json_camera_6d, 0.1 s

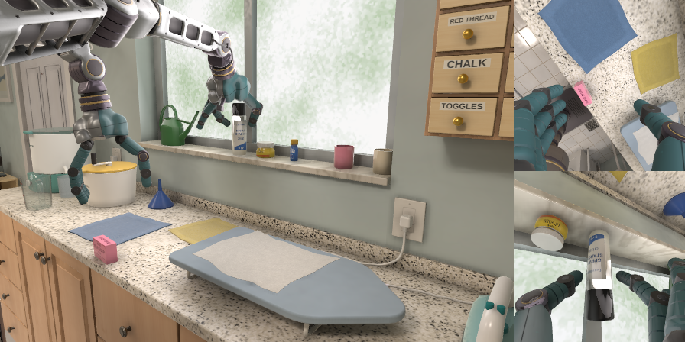R -69 -193 1407, 17 60 78, -96 -6 26, 74, tips 0 -52 232, 37 151 217, 0 50 234, -37 151 217. L -435 45 1114, 13 96 25, 93 -20 31, 155, tips 0 93 232, 37 -90 234, 0 -90 234, -37 -90 235. Camera 485, 0 -98 -20
{"right": {"position": [-0.069, -0.193, 1.407], "rotation": [-0.202, 0.800, -0.566, -0.964, -0.061, 0.258], "gripper": 0.074, "thumb": [0.000, -0.052, 0.232], "index": [0.037, 0.151, 0.217], "middle": [0.000, 0.050, 0.234], "ring": [-0.037, 0.151, 0.217]}, "left": {"position": [-0.435, 0.045, 1.114], "rotation": [-0.345, -0.189, 0.920, 0.930, -0.204, 0.307], "gripper": 0.155, "thumb": [0.000, 0.093, 0.232], "index": [0.037, -0.090, 0.234], "middle": [0.000, -0.090, 0.234], "ring": [-0.037, -0.090, 0.235]}}

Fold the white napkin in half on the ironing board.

{"right": {"position": [-0.070, -0.193, 1.407], "rotation": [-0.202, 0.799, -0.566, -0.964, -0.060, 0.258], "gripper": 0.076, "thumb": [0.000, -0.052, 0.232], "index": [0.037, 0.163, 0.208], "middle": [0.000, 0.052, 0.234], "ring": [-0.037, 0.163, 0.208]}, "left": {"position": [-0.435, 0.045, 1.114], "rotation": [-0.345, -0.189, 0.920, 0.930, -0.204, 0.307], "gripper": 0.156, "thumb": [0.000, 0.094, 0.232], "index": [0.037, -0.091, 0.234], "middle": [0.000, -0.091, 0.234], "ring": [-0.037, -0.091, 0.235]}}
